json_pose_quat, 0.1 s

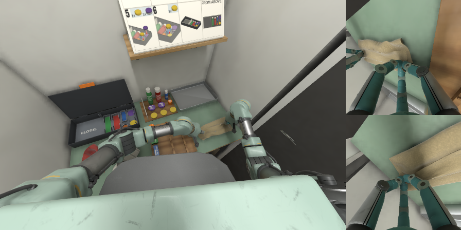R 491 -430 831, 21 -22 -95, 71 70 0, 0, tips 0 -4 147, 7 3 149, -8 6 149. L 439 -207 826, 23 -52 -82, -49 66 -56, 0, tips 0 3 148, 7 -5 147, -5 -8 147. Base. Head -5 55. Camera 98 -9 1532, 57 -5 -82, -9 -100 0
{"right": {"position": [0.491, -0.430, 0.831], "rotation": [0.143, 0.382, 0.911, -0.062], "gripper": 0.000, "thumb": [0.000, -0.004, 0.147], "index": [0.007, 0.003, 0.149], "middle": [-0.008, 0.006, 0.149]}, "left": {"position": [0.439, -0.207, 0.826], "rotation": [0.036, -0.282, 0.911, -0.297], "gripper": 0.000, "thumb": [0.000, 0.003, 0.148], "index": [0.007, -0.005, 0.147], "middle": [-0.005, -0.008, 0.147]}, "base": [0.000, 0.000, 0.000], "head": [-0.087, 0.959]}

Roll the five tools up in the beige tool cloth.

{"right": {"position": [0.501, -0.428, 0.831], "rotation": [0.144, 0.382, 0.911, -0.061], "gripper": 0.034, "thumb": [0.000, 0.019, 0.132], "index": [-0.024, -0.014, 0.123], "middle": [0.024, -0.014, 0.122]}, "left": {"position": [0.449, -0.204, 0.825], "rotation": [0.036, -0.283, 0.911, -0.296], "gripper": 0.029, "thumb": [0.000, -0.021, 0.132], "index": [-0.020, 0.011, 0.125], "middle": [0.021, 0.012, 0.124]}, "base": [0.000, 0.000, 0.001]}
